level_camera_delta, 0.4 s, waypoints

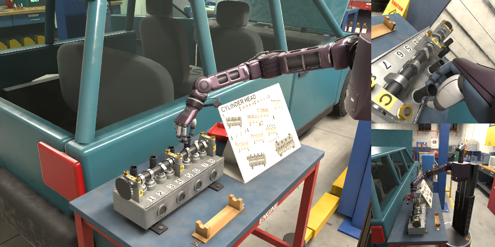R 15 598 1176, 0 100 0, -64 0 -77, 19, tips 12 20 105, 20 51 106, 5 52 105, -9 34 53, -18 33 48. Base. Camera 1559, 1 41 91, 100 -2 0

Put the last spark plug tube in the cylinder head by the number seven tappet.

R500506500500500500486t501506499i499496499m500499500r500500501l500500500
